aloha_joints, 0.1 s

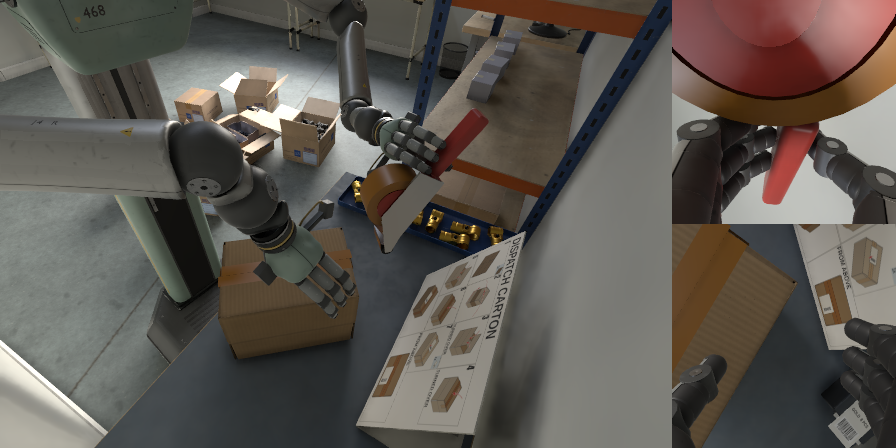R joints 74 25 -80 76 -67 -12 135, 648 -50 274, 21 31 -93, 98 -4 20, 90, tips 0 -54 145, 23 53 146, 0 53 147, -23 53 147. L joints 47 52 -87 94 48 0 9, 699 187 435, 87 -43 25, 49 64 -59, 16, tips 0 22 145, 23 -9 145, 0 -12 146, -23 -14 145. Torso joints 927. Base. Camera 883 -298 776, -44 54 -72, 75 66 4
[0.824, 0.900, -1.517, 1.649, 0.836, 0.000, 0.163, 0.13, 0.000, 0.022, 0.145, 0.023, -0.009, 0.145, 0.000, -0.012, 0.146, -0.023, -0.014, 0.145, 1.287, 0.435, -1.401, 1.332, -1.163, -0.203, 2.358, 0.71, 0.000, -0.054, 0.145, 0.023, 0.053, 0.146, 0.000, 0.053, 0.147, -0.023, 0.053, 0.147, 0.927, 0.000, 0.000, 0.000]

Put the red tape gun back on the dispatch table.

[0.814, 0.928, -1.520, 1.677, 0.821, -0.010, 0.179, 0.01, 0.000, -0.009, 0.129, 0.023, 0.004, 0.139, 0.000, 0.002, 0.140, -0.023, 0.001, 0.139, 1.286, 0.437, -1.401, 1.337, -1.162, -0.205, 2.360, 0.71, 0.000, -0.054, 0.145, 0.023, 0.053, 0.146, 0.000, 0.053, 0.147, -0.023, 0.053, 0.147, 0.927, 0.000, 0.000, 0.000]
